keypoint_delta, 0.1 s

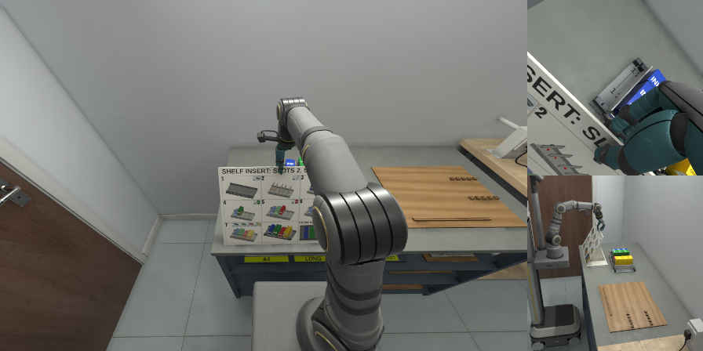R 57 429 442, 1 90 -43, 0 43 90, 1, tips 12 32 105, 20 45 106, 5 45 106. Base. Head 0 46. Camera 682, 0 72 70, 100 0 0

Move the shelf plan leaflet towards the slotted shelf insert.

R500500500500499496500503504t500499500i500504500m500502499 B500500500
